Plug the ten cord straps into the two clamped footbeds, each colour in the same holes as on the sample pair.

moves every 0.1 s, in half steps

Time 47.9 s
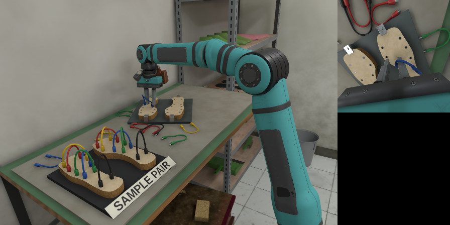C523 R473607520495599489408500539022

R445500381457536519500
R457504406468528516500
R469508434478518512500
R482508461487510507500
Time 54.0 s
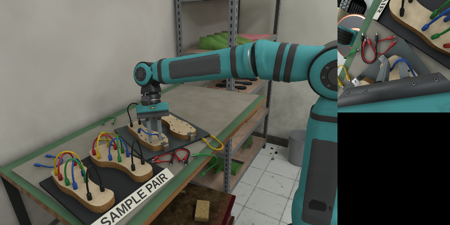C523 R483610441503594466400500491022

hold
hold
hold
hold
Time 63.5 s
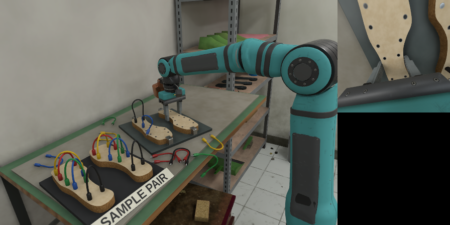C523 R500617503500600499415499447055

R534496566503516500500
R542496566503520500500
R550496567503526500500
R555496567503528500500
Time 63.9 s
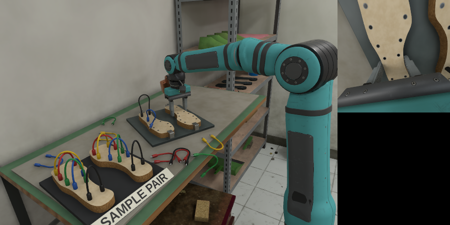C523 R507617514500600499410499457055

R558496564503532500500
R561496564503534500500
R562496562501534499500
R562496562501534499500
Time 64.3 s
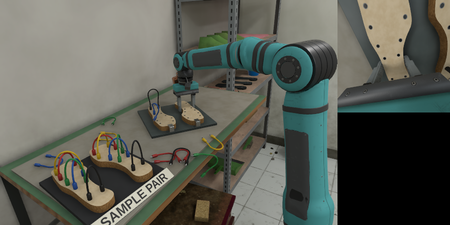C523 R517617524500600499403499474055

R561496561501534499500
R559496559501536499500
R557496560501536499500
R557496560503538500500
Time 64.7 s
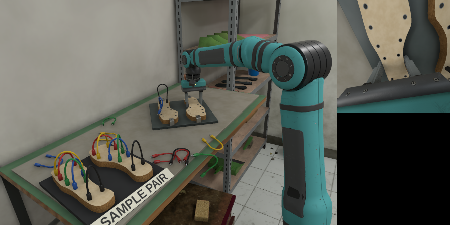C523 R527617534500600499400499493055

R557496560503538500500
R555496558503538500500
R555496558501536499500
R554496557501536499500
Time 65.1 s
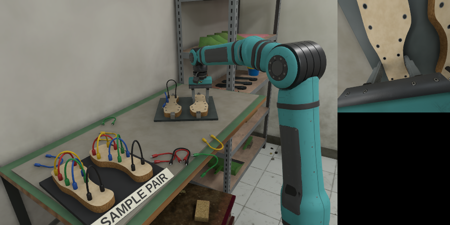C523 R536617544499600499401500513055

R551496557501538499500
R549496555501538499500
R549496555501540499500
R548496557503540500500
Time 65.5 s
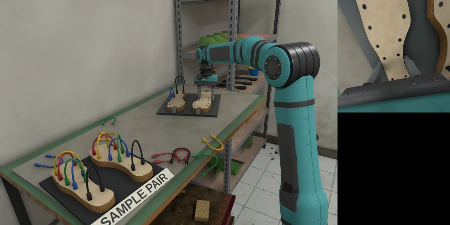C523 R545617554499600499405500532055

R547496556504540498500
R545496554504538498500
R541496550501536499500
R536496546501534499500
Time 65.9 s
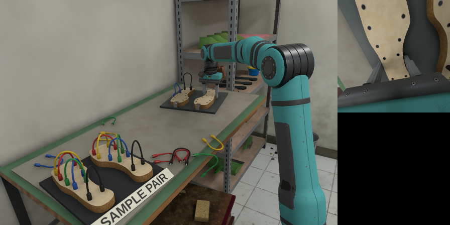C523 R552617563499600499413500549056

R531496540501530499500
R525496532501526499504
R519496524501520499500
R513496515501518499500
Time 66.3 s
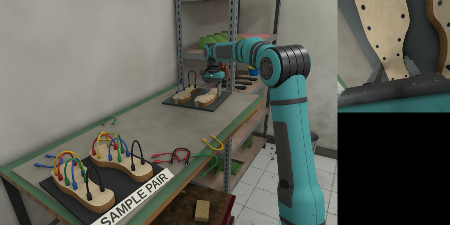C523 R555617568499600499418500557056

R510496510
hold
hold
hold
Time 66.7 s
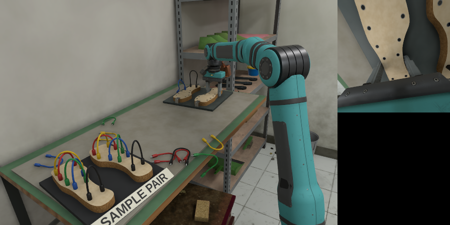C523 R556617569500600499420500560056

R500496500503506500516
hold
hold
R500496497501504499500
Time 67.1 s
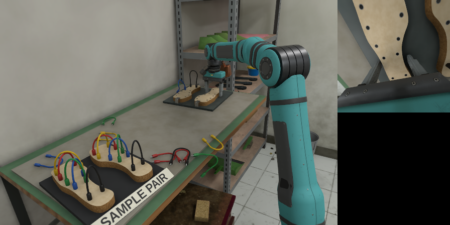C523 R556617569500600500421500561072

hold
R500488497
R500478497
R497464497503494497500
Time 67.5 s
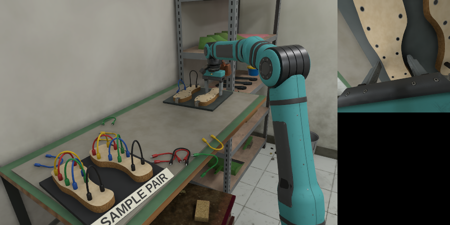C523 R556615569500600500421500562072

R491458497506486497500
R482460499513470493500
R473466502518458490500
R462476502524444490500
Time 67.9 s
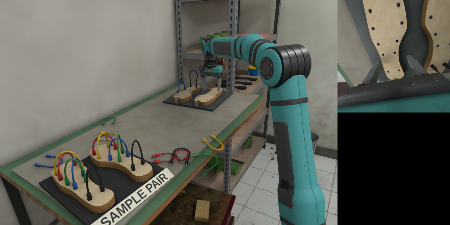C523 R553609570504600508411500546072

R455482504529436489500
R452486504532432492500
R449488504532430495500
R448486505534430499500
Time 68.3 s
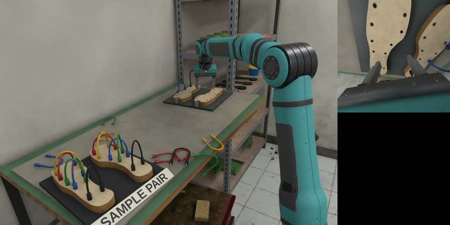C523 R544607571502596528400500506072

R446488504534430502500
R442486503536430506500
R441486501533430509500
R441486499531430513500
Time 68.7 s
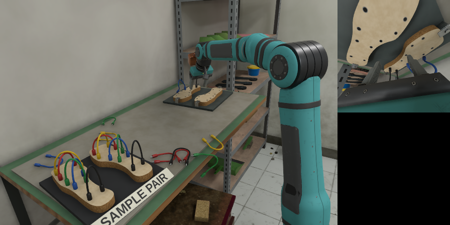C523 R534605572483588544407500464072

R441486499530432518500
R439486497529432522500
R439486494526432522500
R442486494522436524500
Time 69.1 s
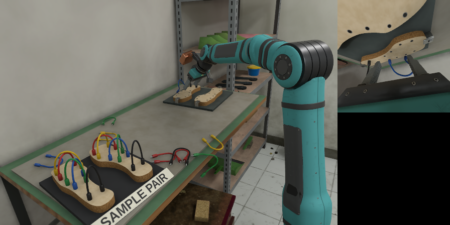C523 R523603572456578545430501429072

R448490494519442524500
R456494497513456521500
R467496496507470515500
R480498498503484508500
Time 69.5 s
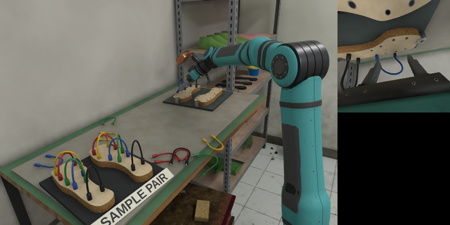C523 R516603572437569537449500414072

R491500497502492504500
hold
hold
hold
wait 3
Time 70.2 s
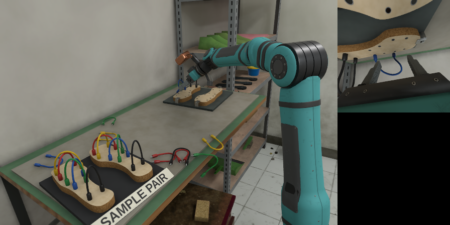C523 R515603572436568536451500413072

hold
hold
hold
R500496497
R498496496
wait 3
R501496499500500500460
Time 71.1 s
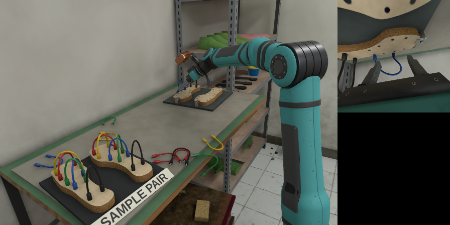C523 R515603572436568536451500413072

R501496499500500500460
R500496497500500500460
R500496497500500500476
hold
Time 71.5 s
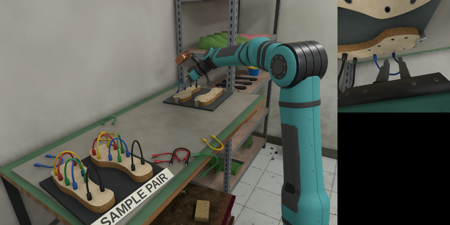C523 R515603572436568536451500413025

hold
R500498497
R499500499
R494502500501500501500
R489508503502500504500
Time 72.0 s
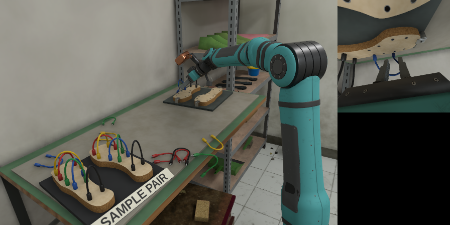C523 R514604572436568536451500413025

R485512505503502506500
R480516506503502506500
R476518508503502506500
R476518510
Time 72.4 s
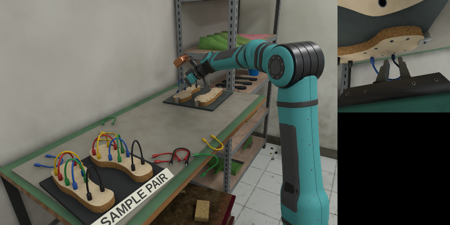C523 R511607574434565538450500413025

R478518509503500503500
R482514507
R486510506
R492504503
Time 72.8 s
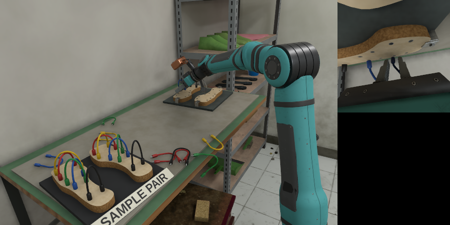C523 R508610576433564538450500413025

hold
R500498497
R500498497
hold
hold
R500496497
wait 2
R500496497500500500476
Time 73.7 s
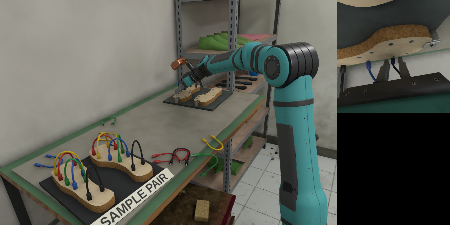C523 R507610576433564538450500413025

hold
hold
hold
R501494499
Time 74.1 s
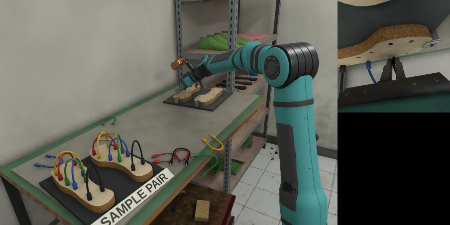C523 R507610576433564538450500413010

R503486497
R506482497497498494500
R513480495493496487500
R521486495488492478500
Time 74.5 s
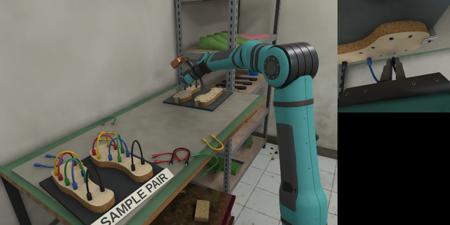C523 R508608576436568535452500412010

R531492496484490468500
R537496496482488464500
R540496496481486459500
R540496496482486458500
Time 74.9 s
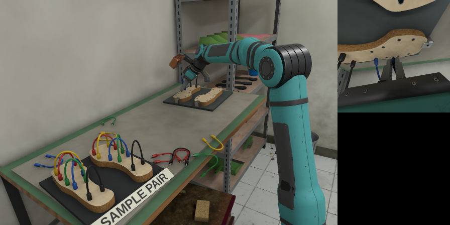C523 R514608575450584523459500409010

R540494496482486458500
R540496496484486459500
R538494495485486461500
R532494495488488466500
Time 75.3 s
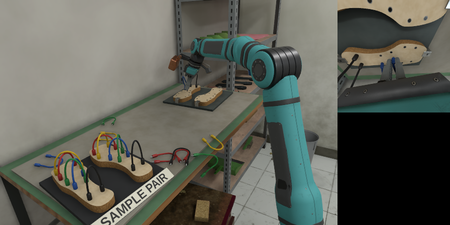C523 R521607575470595510467500406010

R521494495492492476500
R511496497497496486500
R506496497
hold
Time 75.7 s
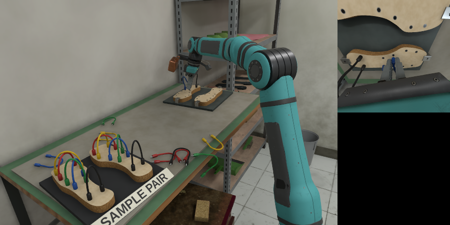C523 R523607575478597507469500405010

hold
R500496497500500500500
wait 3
R500502497
R500508497
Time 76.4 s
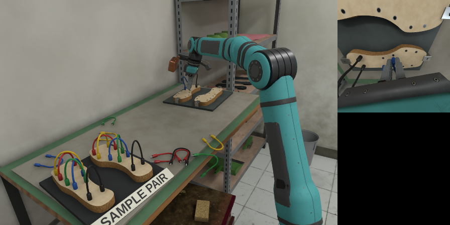C523 R523608575479597507469500405010

R500512497
R500512497
R500516497
R500522497
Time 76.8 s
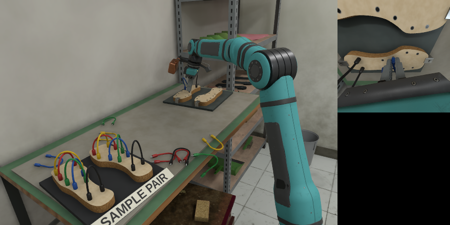C523 R523610575478597507469500405010

R497528497
R497532497499500499500
R497530497
R496530499
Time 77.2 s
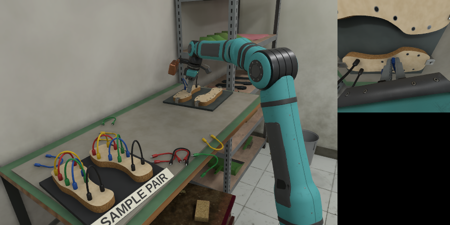C523 R523612575478597508469501405010

hold
R497528500
R499516499
R500504497
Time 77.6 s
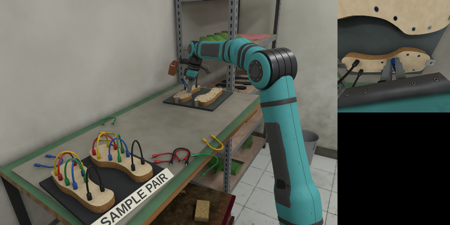C523 R523612575479597507469500405010

R500502497
hold
hold
R500498497
R500496497
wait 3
R500494497500500500514
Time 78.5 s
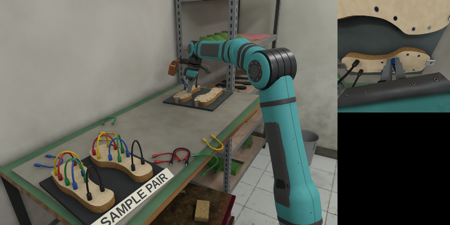C523 R523612575479598507469500405010

hold
hold
hold
R504494496
R513488493
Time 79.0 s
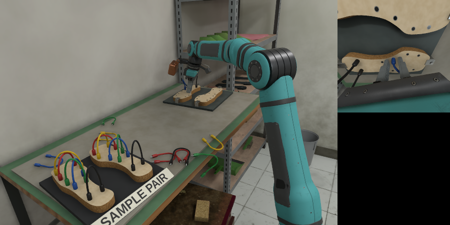C523 R523612575479598507469500405024

R521474490501506501500
R529458484502516504500
R529440478503530506500
R523426475504546510500
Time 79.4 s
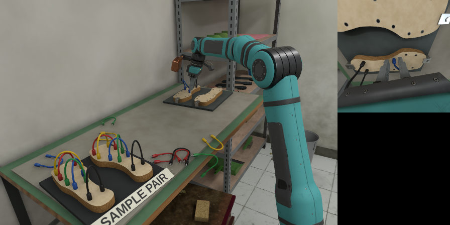C523 R527606572478597509462500408024

R514422477507560510500
R502430483509570511500
R490448490512574511500
R479466499513576510500
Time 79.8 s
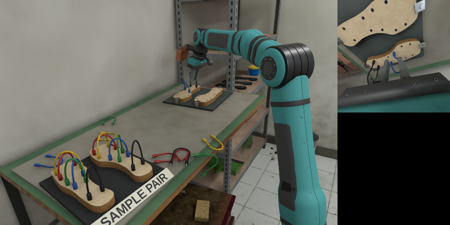C523 R528594570478595522429500430024

R472480503514576508500
R469486506514578508500
R469488506516578507500
R470488505517578505500
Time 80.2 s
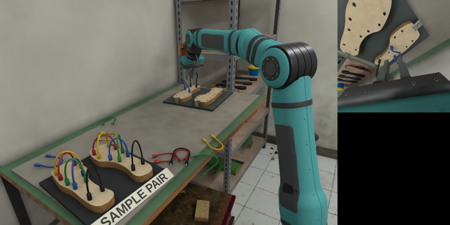C523 R523592571488592538405500470024

R470488505517576502500
R470488505518576501500
R470494508518578498500
R473504511517578497500
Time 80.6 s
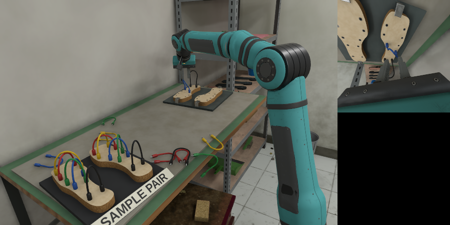C523 R518591572508587548401500516024

R474520519515576495500
R477536527514570494500
R481544532513560493500
R488544530508546494500
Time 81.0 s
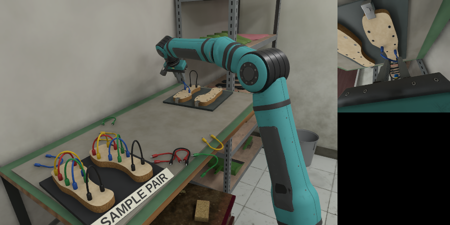C523 R514596577531583547417500556024

R493532521506530497500
R499518513503516497500
hold
hold
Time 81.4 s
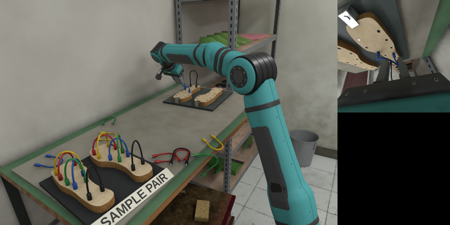C523 R513601580539581544426500567024

hold
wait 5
R503490497500498500500
R501480496500496500500
R501466496500492500500
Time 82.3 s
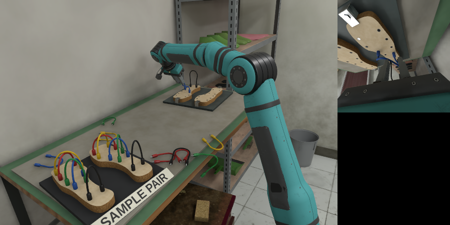C523 R513600580539581544425500566024

R500456494501486501500
R504452496501476501500
R507454496500466500500
R511466500500454500500
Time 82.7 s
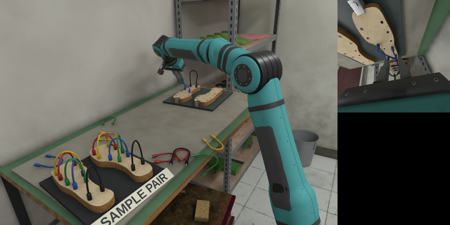C523 R514592580533581548417500556024

R516478501500442500500
R521486504501434501500
R524490504501428501500
R523494505501426501500
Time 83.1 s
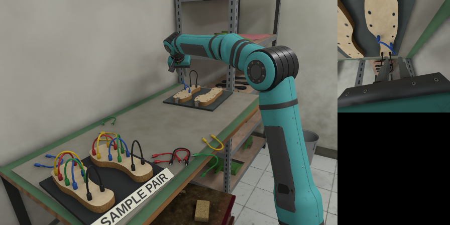C523 R517590581513581557402500522024

R523496502501424501500
R523498502500426500500
R523496499500426500500
R523496499501424501500
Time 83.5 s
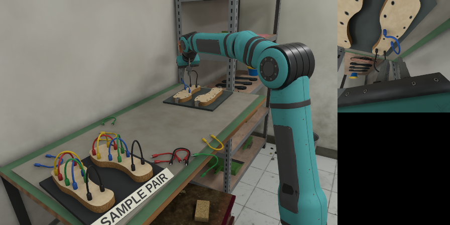C523 R520590582487581557403501477024

R524496498501424501500
R525496497501426501500
R524498498499428501500
R521504498499432501500
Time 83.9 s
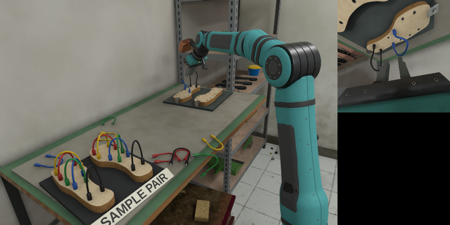C523 R525590582463581546422500437024

R518512498500438500500
R511522500500450500500
R507528501500460500500
R501528501499470501500
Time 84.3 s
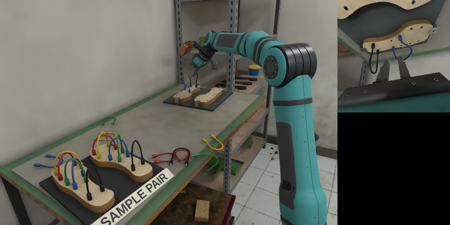C523 R527593582450581531447500415024

R501522501499480501500
R500514500500488500500
R500508500500494500500
hold
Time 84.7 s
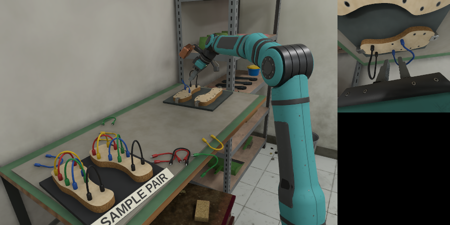C523 R527597583447581526456500410024

hold
hold
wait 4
R494500500500504500500
R486506503500508500500
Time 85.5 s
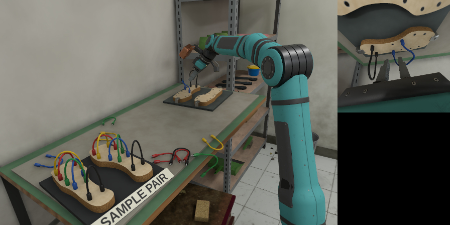C523 R527597583447581526455500411024

R476516508500514500500
R468522511501518499500
R465528514501520499500
R466530515501518501500
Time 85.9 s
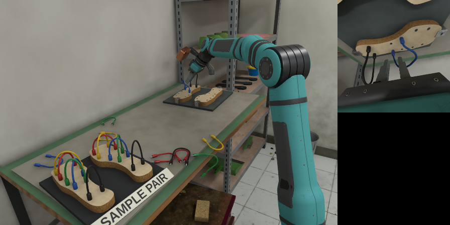C523 R522601585451581531447500415024

R473528513
R482522510501506501500
R490514504
R494506500
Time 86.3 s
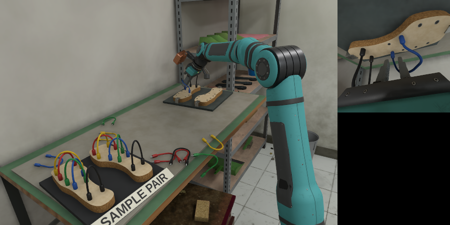C523 R518606588452581534442500418024

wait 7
R500496497500500500476
hold
hold
hold
hold
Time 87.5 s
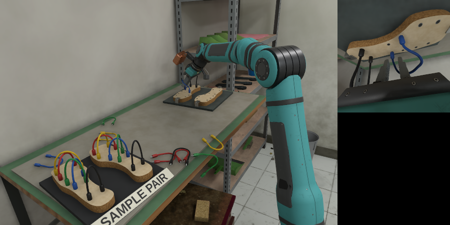C523 R518606588452581534442500418024

hold
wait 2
R499504499
R497510500499500499500
R496518502
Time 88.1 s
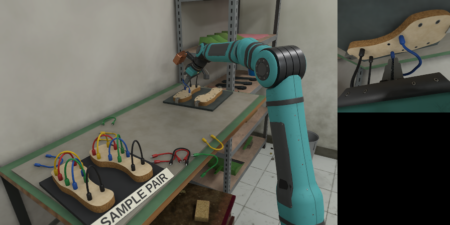C523 R518606588452581534442500418004

R493528502498500496500
R492536503497500494500
R492536503
hold
